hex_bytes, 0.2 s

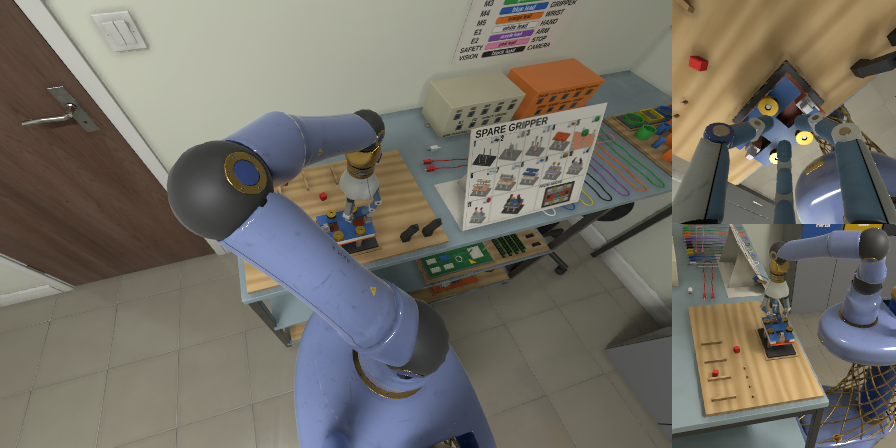R 53 592 424, 0 100 -1, 50 -1 -87, 29, tips 0 -22 146, 20 11 146, -19 12 146. Base. Head -15 57. Camera 728, 0 84 54, 100 0 0

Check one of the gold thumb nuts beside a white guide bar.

82577F7FA808811469CC2800800800800800800800800800800800800800800
